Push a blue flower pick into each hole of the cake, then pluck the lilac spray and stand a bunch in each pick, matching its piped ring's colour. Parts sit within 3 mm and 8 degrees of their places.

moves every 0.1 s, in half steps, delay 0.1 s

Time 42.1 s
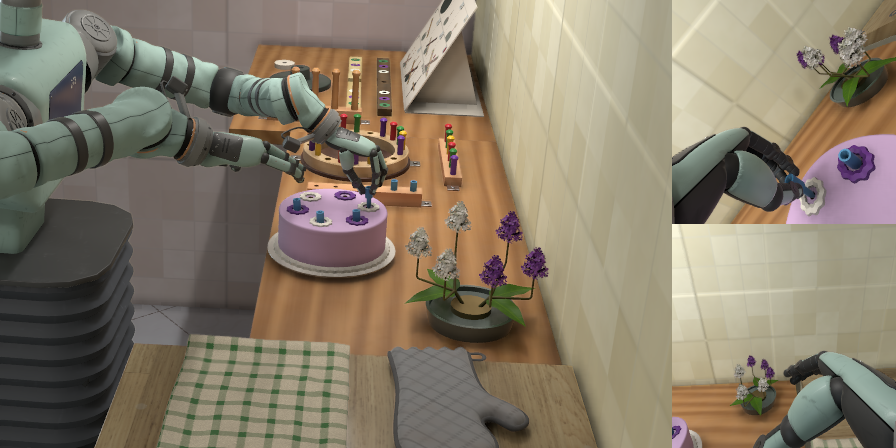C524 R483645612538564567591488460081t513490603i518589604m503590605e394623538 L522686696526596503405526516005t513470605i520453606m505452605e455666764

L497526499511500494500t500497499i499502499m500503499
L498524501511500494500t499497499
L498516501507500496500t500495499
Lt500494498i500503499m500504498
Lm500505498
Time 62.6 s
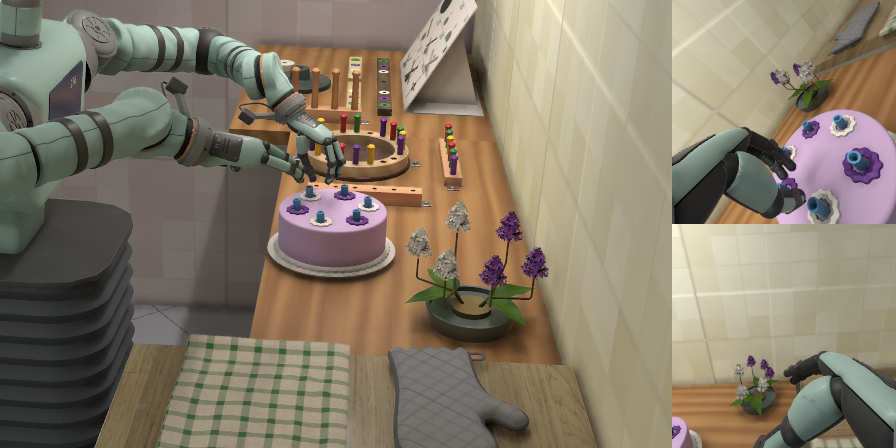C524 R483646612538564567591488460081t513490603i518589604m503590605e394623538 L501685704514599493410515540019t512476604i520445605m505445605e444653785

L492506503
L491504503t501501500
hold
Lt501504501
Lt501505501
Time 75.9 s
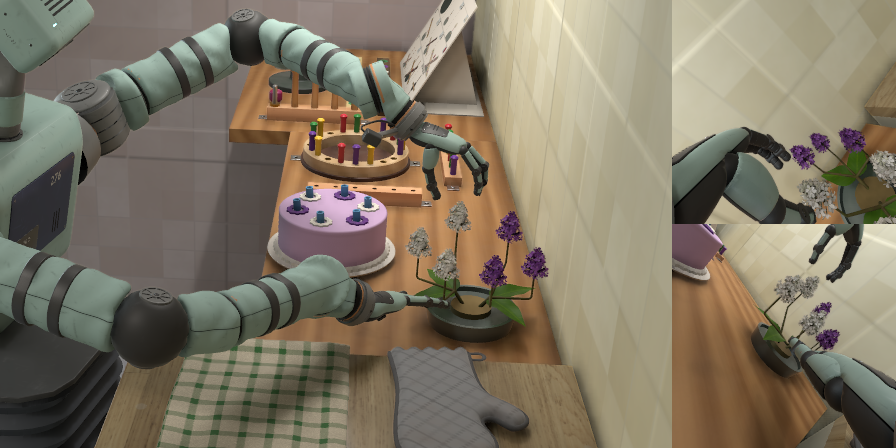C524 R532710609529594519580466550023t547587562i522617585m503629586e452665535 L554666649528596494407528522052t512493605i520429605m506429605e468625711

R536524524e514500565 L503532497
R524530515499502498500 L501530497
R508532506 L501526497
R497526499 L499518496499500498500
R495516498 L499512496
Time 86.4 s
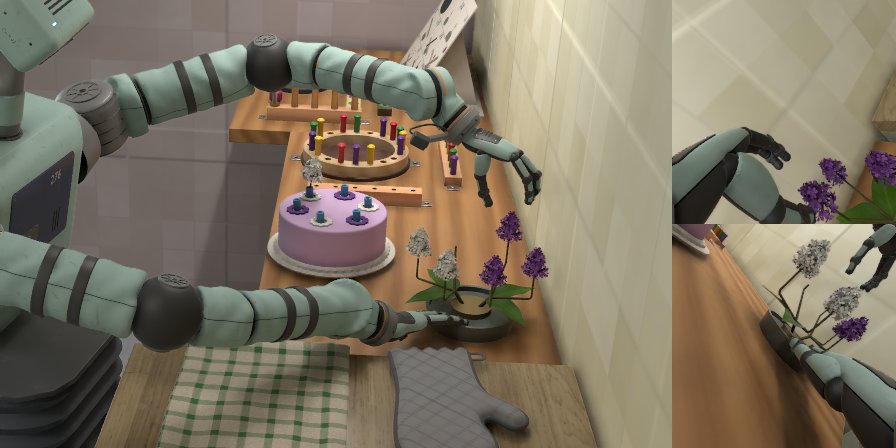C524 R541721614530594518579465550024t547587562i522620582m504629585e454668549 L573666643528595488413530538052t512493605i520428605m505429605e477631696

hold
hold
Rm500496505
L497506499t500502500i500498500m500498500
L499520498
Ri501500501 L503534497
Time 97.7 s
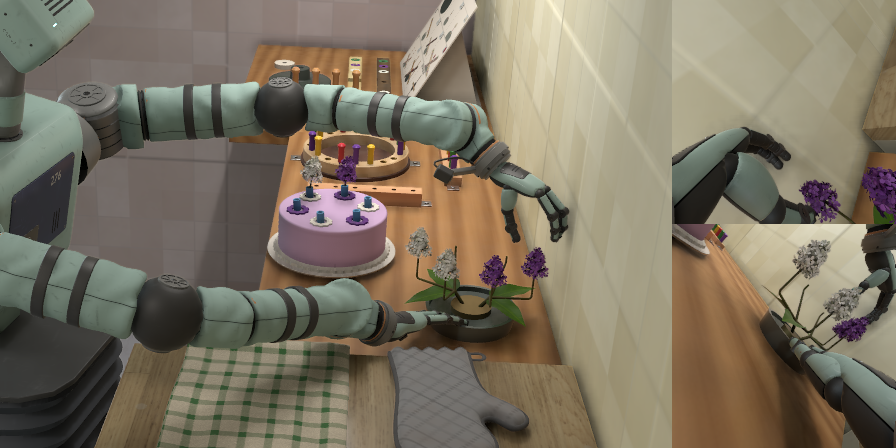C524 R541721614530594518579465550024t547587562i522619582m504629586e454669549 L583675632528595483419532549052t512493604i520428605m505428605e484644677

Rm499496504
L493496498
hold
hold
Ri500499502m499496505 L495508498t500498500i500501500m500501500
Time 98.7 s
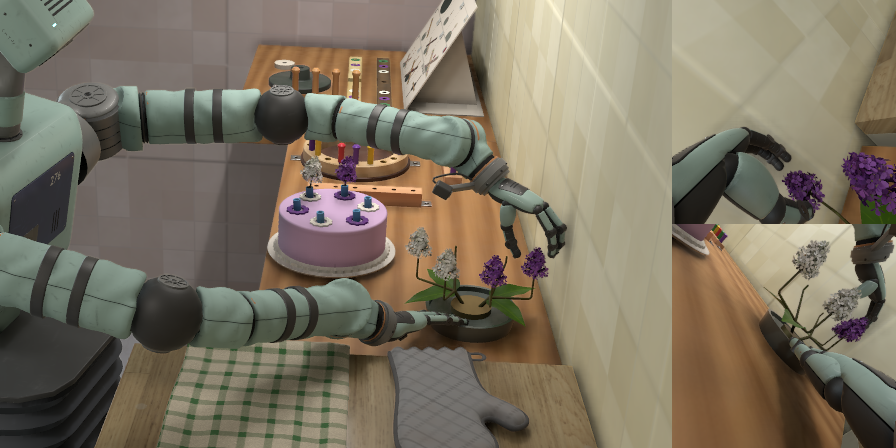C524 R541721614530593519579464550025t547587562i522621581m504629586e454669549 L583683631528595483419532549046t513489605i520430605m505430605e484647677

Ri500497504m499497504 L497520497t500501500
L497512497
Ri500496504 L495506498
hold
Rm499495505
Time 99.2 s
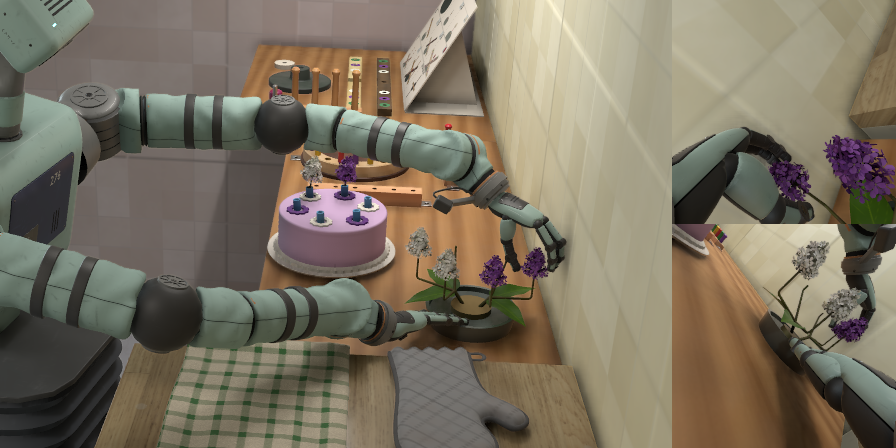C524 R541721614530593519579464550025t547587562i522620582m504629586e454669549 L584687631528595483419532549046t513490605i520431605m505431605e484651676

Ri500500499
Rm499496504 Lt500497500i500503500m500503500
L497496497t500492500i500508500m500508500
L499492496t500488500i500512500m500512500
Ri500501500 L497480497t500496500i500502500m500502500
L493462498t501493499i500500499m500500499
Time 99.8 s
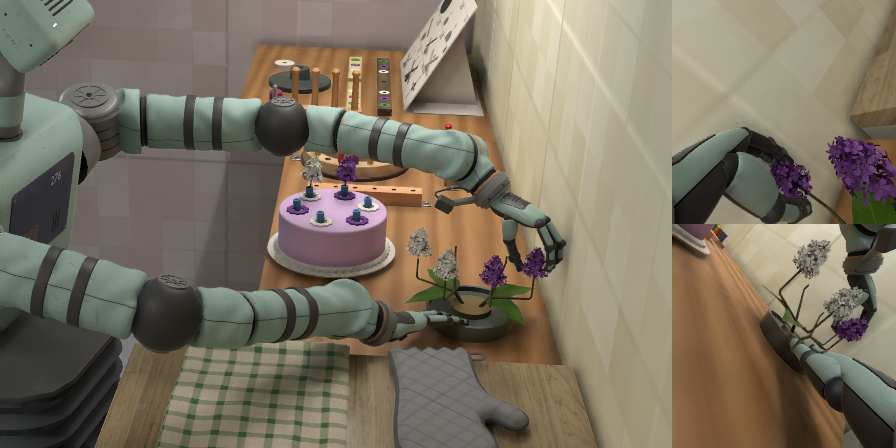C524 R541721614530594518579465550025t547587562i522620581m504629585e454669549 L584687631528595483419532550034t513487605i520439606m505440605e484651674

Ri500500501 L483442506t501487497i499501499m500500498e498462524
Ri500499501 L467434515500502500500t501490498i500502499m500502499e491450554
Ri500498502m500496504 L440446535501504502500t500490498i500505499m500505499e479448594
L418462551501506502500t499503501i501500500m500500501e466450615
L406482560501506504500t499503502i500502501m500503501e451460616
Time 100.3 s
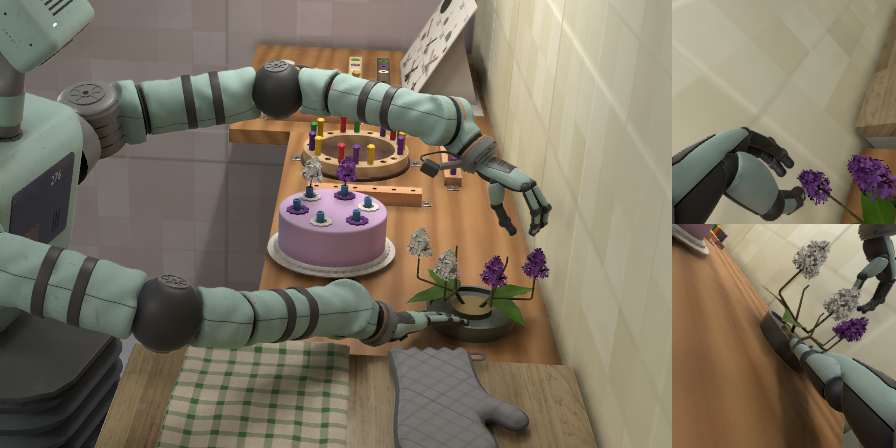C524 R541721614530594519579465550025t547587562i523621581m504629585e454668549 L576674636527595483420532551020t514474603i520441604m505441604e482640687

Rm500496505 L404490558501506504500t499505501i500498501m500498501e446470603
L403496556501508504500t500497500i500502500m500502500e441482592
L403494556501508504500t500499500i500502500m500502500e436484585
L406496558501506504500t500496500i500502500m500502500e435488575
Ri500499502m500496505 L406496560502506506500t500501500e429492571
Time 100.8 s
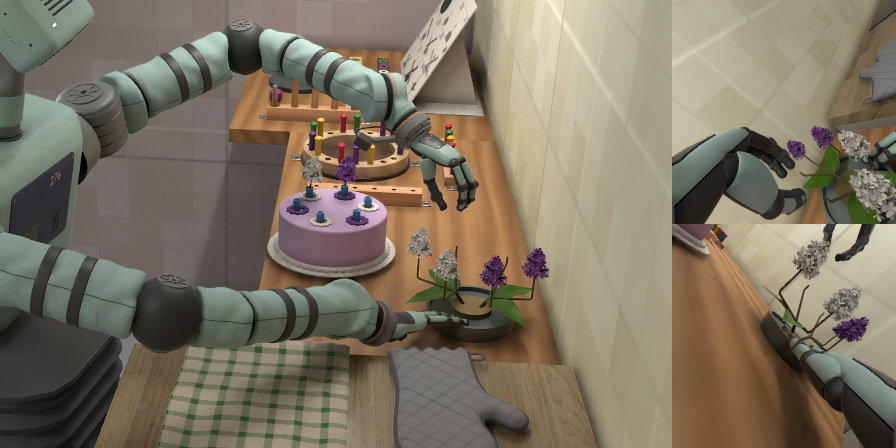C524 R541721614530594519579465550025t547587562i522621581m504629585e454669549 L553672651525595483422531555022t513477604i520442605m505442605e466631716

L406496558502508506500t500498500e425496566
Ri500498502m500495505 L406494558501508504500t500502500i500501500e421496559
Ri500497503m500494506 L406496558501506504500
Ri500497503 L408496557501506504500
Ri500499501m500496504 L408494557503508503500
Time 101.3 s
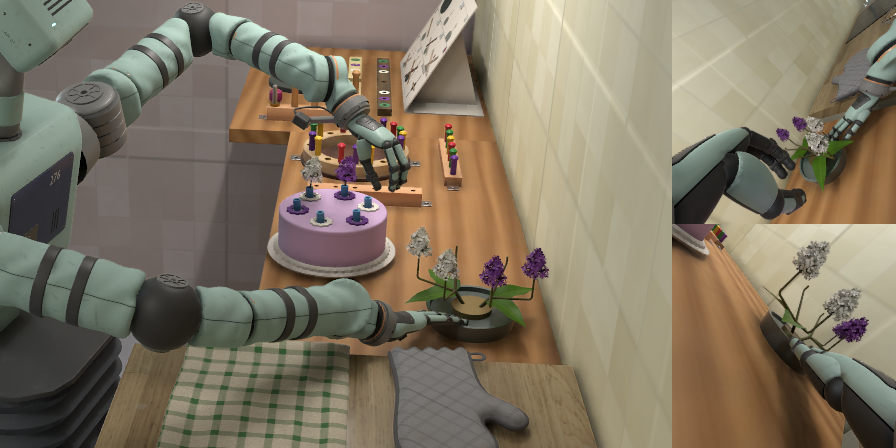C524 R541721614530593519579464550024t547587562i522620582m504628586e454669549 L525672669522596482425528560021t513477604i520443605m505443605e443629734

L406496560503508503500
L408496559501506504500
L409496556501506504500e401510519
L418500551501506504500e409516512
L430504543501506504500e424518507
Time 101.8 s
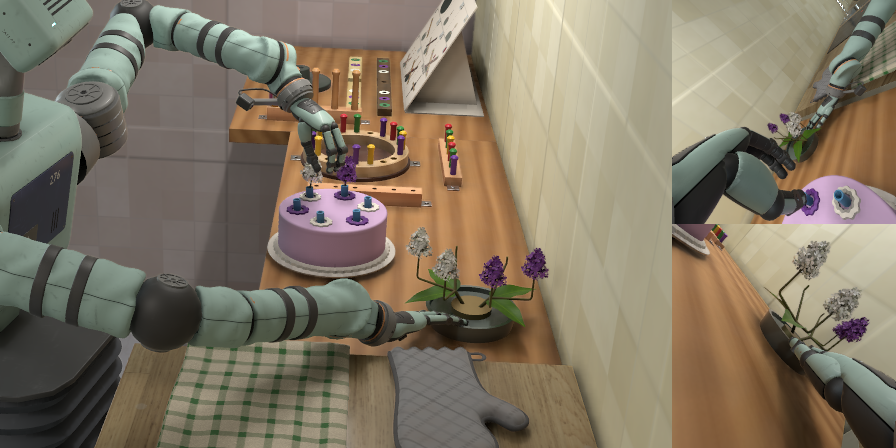C524 R541721614530594519579465550025t547587562i522620581m504628586e454669549 L501672685519596482428526564022t513478604i520444605m505443605e415630743

L453514529
L475520515
L489514506501502502500
hold
Rm500497504
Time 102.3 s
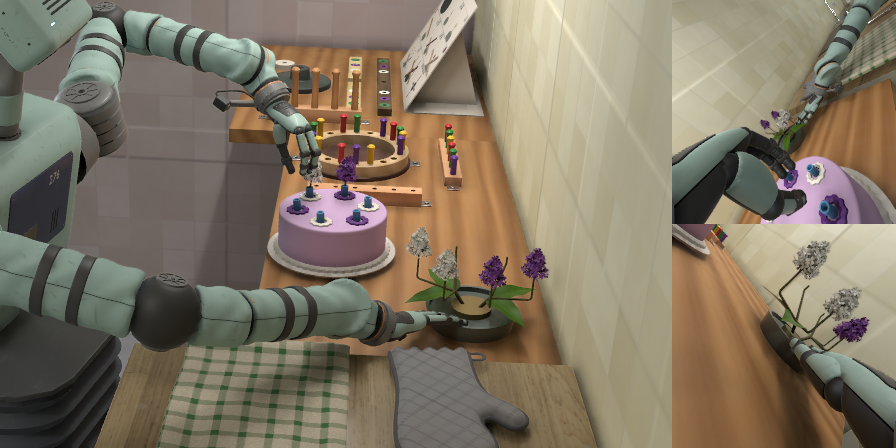C524 R541721614530594518579465550025t547587562i522620581m504628586e454669549 L492676691517597482429525566022t513478604i520444605m505443605e403633744

hold
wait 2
L501498497
hold
hold
Ri500499501 L500496500
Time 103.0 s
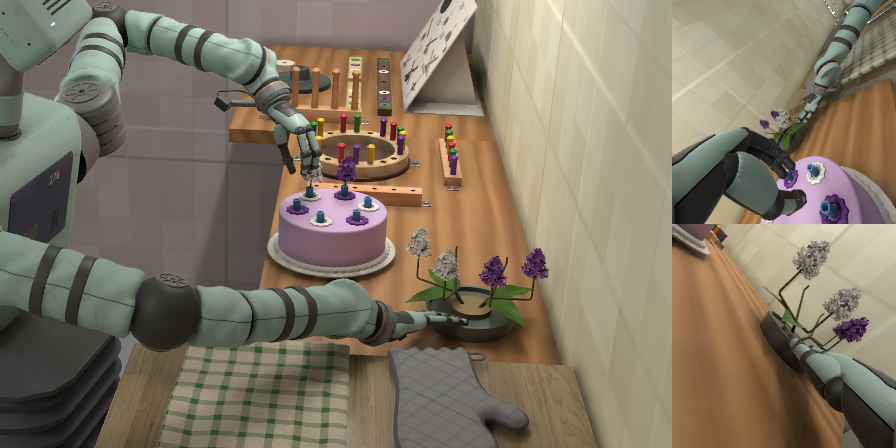C524 R541721614530593519579464550025t547587562i522620581m504630585e454669549 L492676691517597482429525566022t513478604i520444605m505443605e403633744

hold
hold
L508480491t500507500i500493500m500494500
L521466482500498500500t500512500i500488500m500488500
L544470468499496498500t500514500i500486500m500486500
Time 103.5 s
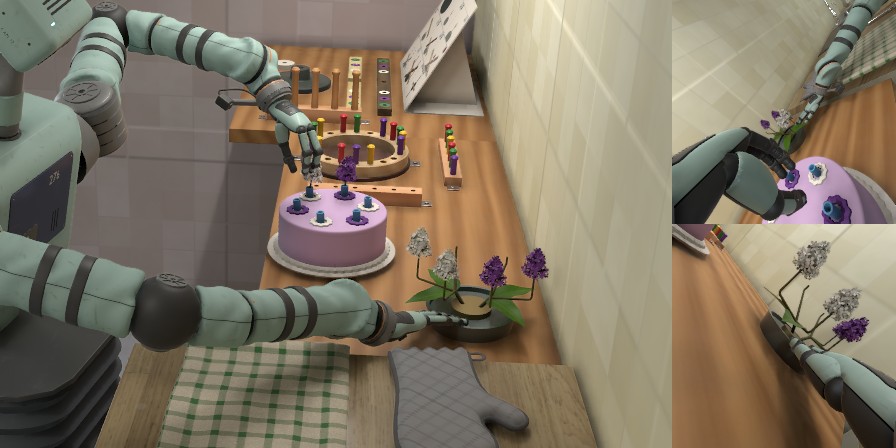C524 R541721614530593518579464550025t547587562i522620581m504630585e454669549 L493674690517597482429525566024t513479604i520442605m505442605e404632744

Rm500495504 L565482455499496498500
L578492444499494498500
L585496439499494496500
Rm500495505 L587498439499494496500
Rm500496504 L585498439499494496500
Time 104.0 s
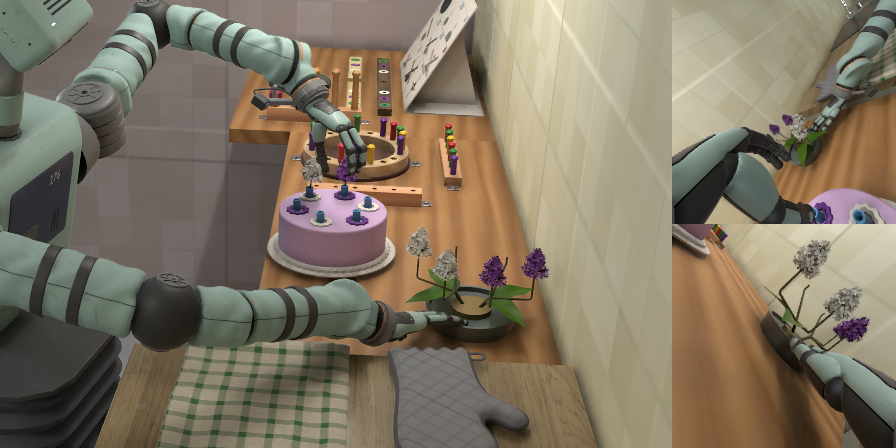C524 R541721614530594518579465550024t547587562i522620581m504628586e454669549 L509670680518597482427525563051t513492604i520429605m505429605e426629741

L585498439499494496500
L587498440499494496500
L587498440500494494500e589502444
Rm499497504 L585498439500494494500e584502437
L585498439499494496500e580508432
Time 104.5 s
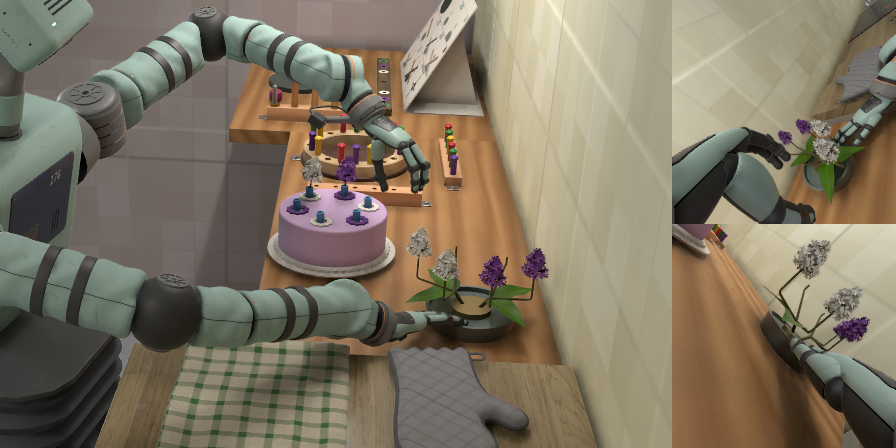C524 R541721614530594518579465550024t547587562i522620581m504628586e454669549 L533671664521596482424527559052t513493604i520429605m505428605e452629729

L587498440499494496500e578510425
Rm500496505 L587498440499494496500
L587498440500494494500
Rm500497504 L587500440500494494500
L586500441499494496500
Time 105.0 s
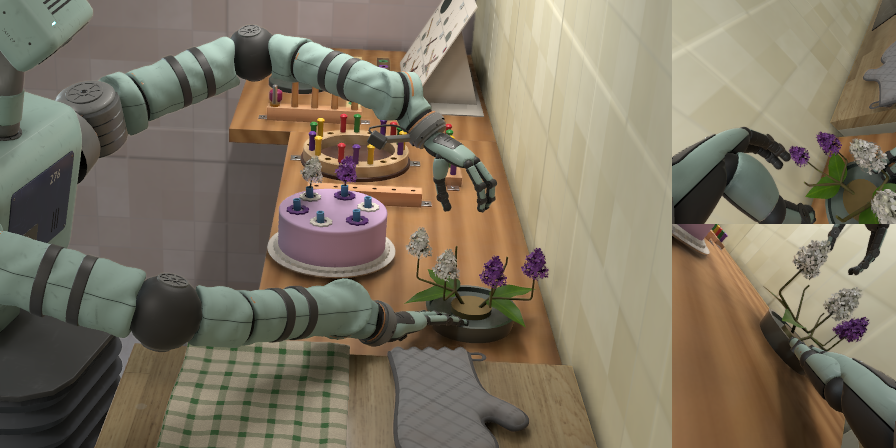C524 R541721614530594518579465550025t547587562i522620581m504629586e454668549 L558671647523596482422529555052t513493604i520429605m505428605e472633709

L580502445499494496500
Rm499497504 L572506450501494496500
L553516463501494496500
Rm499497503 L532522476
Rm500495505 L514514491
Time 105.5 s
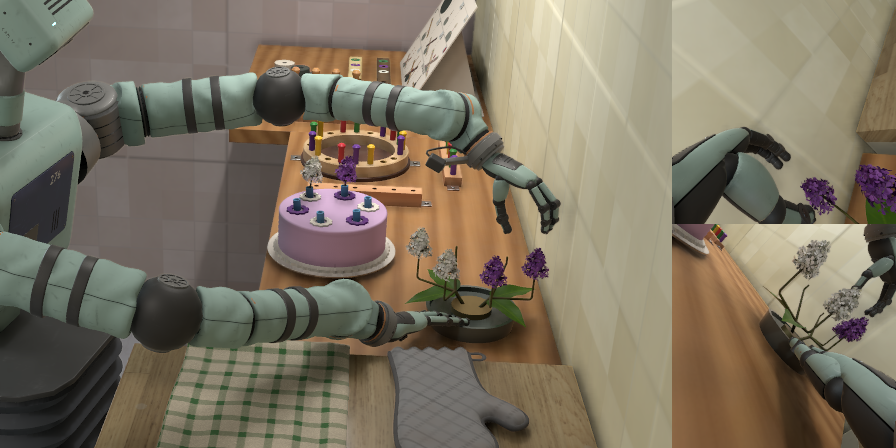C524 R541721614530593519579464550026t547587562i522620581m504631584e454668549 L581673632526595483420531551052t513493604i520429605m505428605e483642681

Ri500500501m500495506
hold
Ri500500499m500496505
Rm500495505
Rm500495504
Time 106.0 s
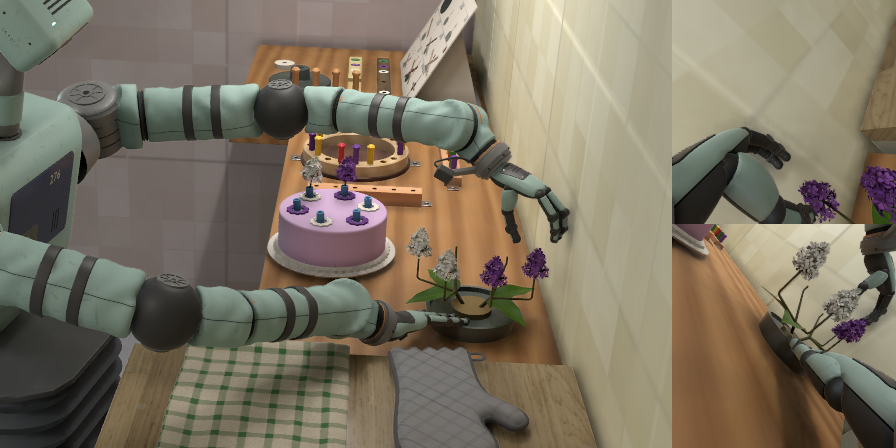C524 R541721614531593519579464550026t547587562i522621581m503629585e454668549 L583676631527595483420532551052t513493604i520429605m505428605e484644676

Ri500499501m500496503 L493498498
Ri500499500m500496502 L491498499
Ri500499501m500497502
Ri500499500m501498502
Ri500498501m501500501
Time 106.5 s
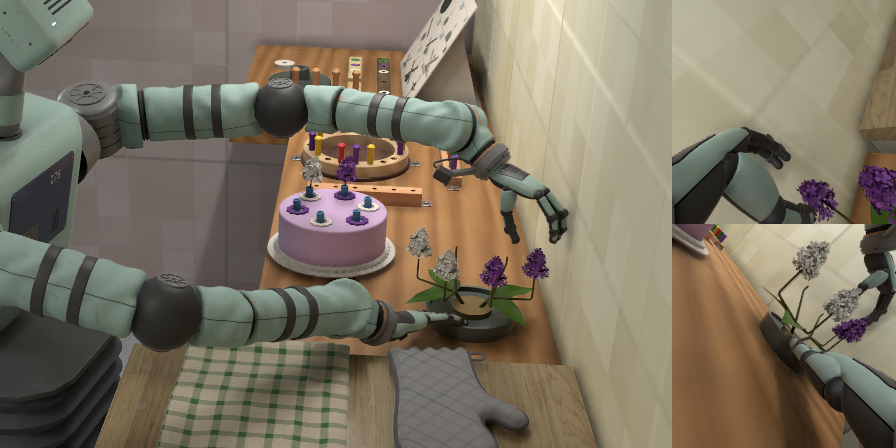C524 R541721614530593519579464550025t547587562i522622580m504627586e454668549 L583676631527595483420532551052t513493604i520429605m505428605e484644677

Ri501499500
Ri500498501 L495502498t500498500i500501500m500501500
Ri501499500m500498503 L497512497t500494500i500503500m500502500
Ri500498501 L499522496t500497500
Ri500498500 L499530496t500497500i500501500m500501500
L499532496t500493500i500504500m500503500
Ri501499498 L499530498t500499500i500501500m500501500
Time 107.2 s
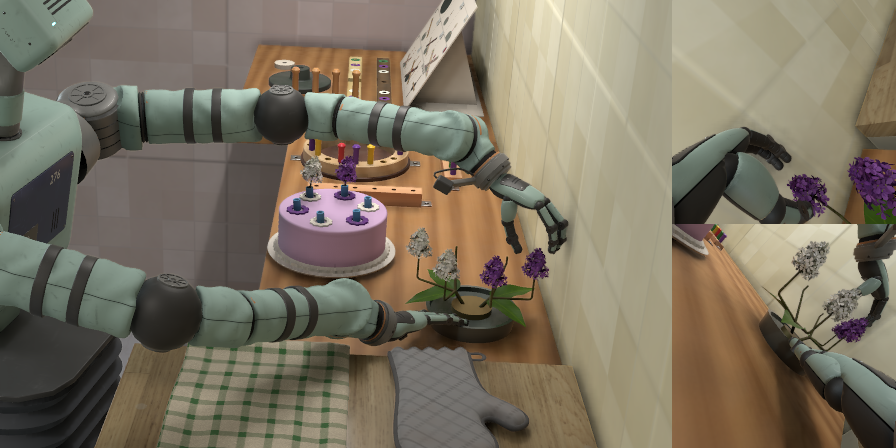C524 R541721614530593519579464550025t547587562i523622580m504628586e454668549 L583680631527595483420532551046t513489604i520431605m505430605e484647675

Ri501500498m500497503 L497524499t500501500m500502500
Ri500499502 L495516498499500498500
Ri499500502 L495510498t500502500
hold
hold
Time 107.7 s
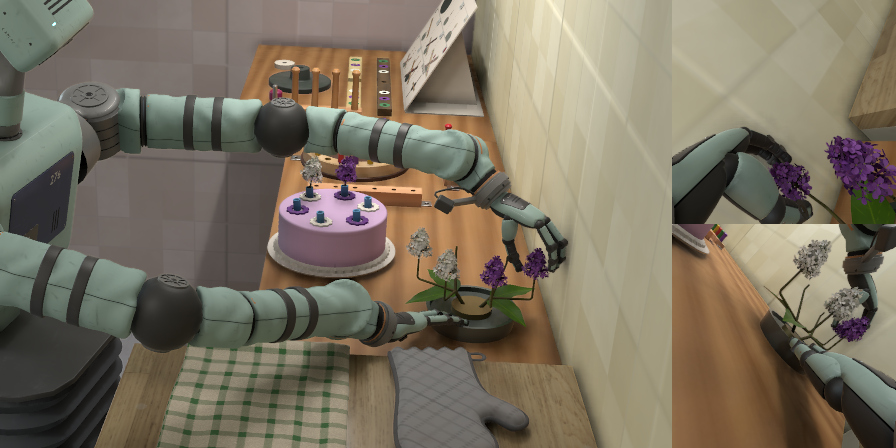C524 R541721614530594518579465550025t547587562i523620581m504629585e454668549 L584687630528594482420533551044t513488604i520432605m505432605e484651673

Ri500499501m500496504
hold
Rm499496505
Ri500499502m499497504
hold
Rm500496505 L492496501
Ri500500501
L494496500
Rm500496504
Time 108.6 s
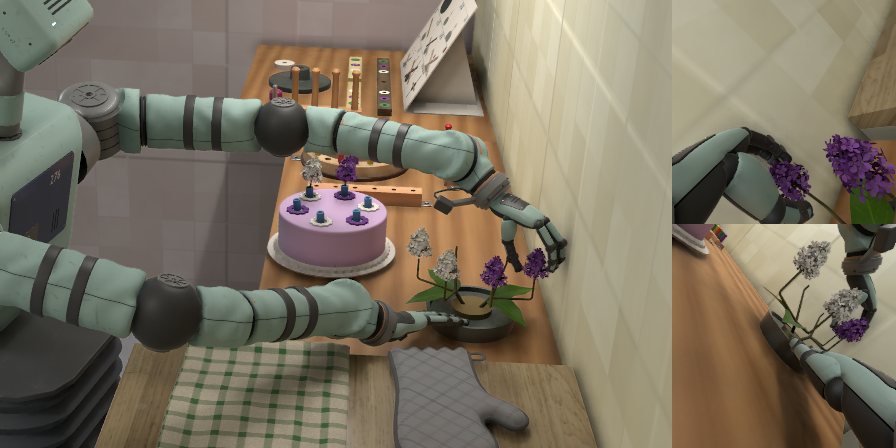C524 R541721614530593519579465550026t547587562i523621581m503629585e454668549 L584687630528594483420533551044t513489604i520432605m505432605e484651674

Ri500500501m500497504 Lt500497500i500503500m500502500
Lt500492500i500508500m500508500
Ri500498502m500496504 Lt500498500i500503500m500503500
Lt500495500i500502500m500502500
Lt501492499i500502500m500501500
Rm500496503 Lt501488498i499504499m500503499
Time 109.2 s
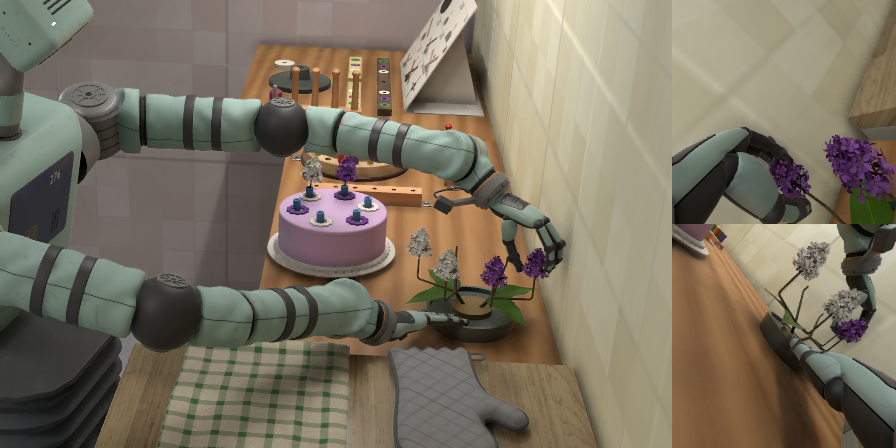C524 R541721614530593519579464550025t547587562i523621581m503628586e454668549 L584687630528594483420533551037t512486604i520437605m505437605e484651674

Ri500499501m500497503 L493494498t501491498i499503499m500502499
Ri500498502 L495480498t501490498m500502499
Ri500499501m500496504 L493460498i500504499
Ri500498502m500497503 L481442506t500489498i500507499m500505499e499462528
Ri500499500 L466436518501502502500
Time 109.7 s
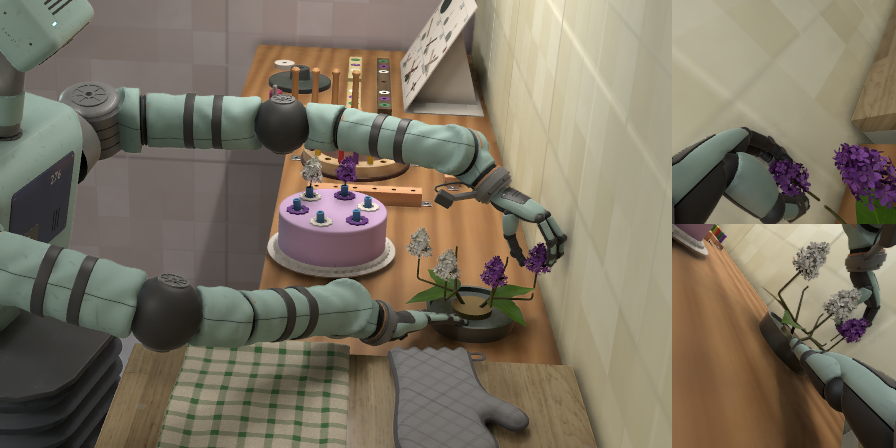C524 R541721614530593519579464550024t547587562i523621581m504627587e454668549 L584684630528594482420533551033t513483604i520436605m505437605e484649674

Ri500498501m500497503 L443448537501504502500
Ri500498500 L420464551501506502500
Ri500497501 L406480558501506504500
Ri500498500m500498503 L402490559501506504500e446466603
Ri500499499 L404494558501506504500e440472590
